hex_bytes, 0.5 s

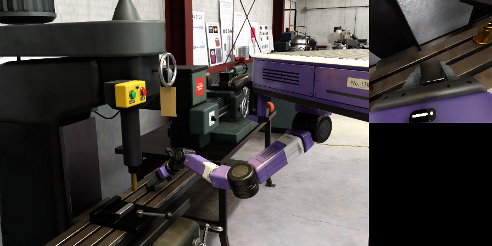R -165 687 1669, -59 64 48, 63 0 78, 59. Camera 720, -1 23 97, 100 3 0

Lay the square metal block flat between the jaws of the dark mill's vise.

89C64143C95F8086DD8CF
